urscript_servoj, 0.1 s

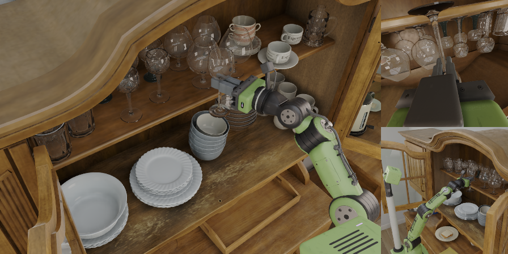R joints 69 21 77 62 -9 28 162, 537 -47 436, 96 29 -5, -29 96 0, 11. Torso joints 369. Camera -72 476 1032, 59 -42 -69, -57 -82 1
servoj([1.2074, 0.3730, 1.3515, 1.0896, -0.1541, 0.4971, 2.8359])
rq_move(224)
set_torso([0.369])

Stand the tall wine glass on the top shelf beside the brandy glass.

servoj([1.0356, 0.3914, 1.3090, 0.9552, -0.0157, 0.5358, 2.7698])
rq_move(255)
